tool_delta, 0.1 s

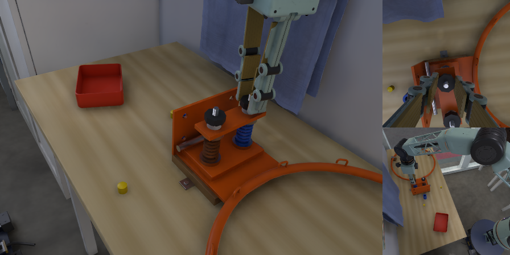R 129 305 493, 0 100 0, 34 0 -94, 34. Camera 465, 3 62 78, 100 -5 0

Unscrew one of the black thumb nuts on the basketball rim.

R500500500500500461491
